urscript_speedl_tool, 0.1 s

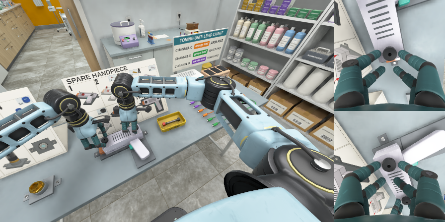R -161 455 339, -9 100 -2, 14 -1 -99, 32, tips 18 -24 131, 19 24 131, -19 16 129, -19 -16 129. L -280 458 270, 9 100 2, 24 0 -97, 32, tips 19 24 131, 19 -24 131, -19 -16 129, -19 16 129. Base. Camera 535, 0 72 70, 100 0 0

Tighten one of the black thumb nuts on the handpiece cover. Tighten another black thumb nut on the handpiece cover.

speedl(in_tool([-0.001, 0.039, -0.002, -0.17, 0.03, -2.17]), a=5) # right
rq_move(182) # right
set_thumb([0.003, 0.011, 0.002]) # right
set_index([0.000, 0.000, 0.000]) # right
set_middle([0.000, 0.000, 0.000]) # right
set_ring([0.000, -0.010, 0.000]) # right
speedl(in_tool([0.005, 0.039, -0.004, 0.16, -0.05, -2.17]), a=5) # left
rq_move(185) # left
set_thumb([0.000, 0.000, 0.000]) # left
set_index([0.000, 0.000, 0.000]) # left
set_middle([0.000, 0.000, 0.000]) # left
set_ring([0.000, 0.000, 0.000]) # left
set_base([0.000, 0.000, 0.00])
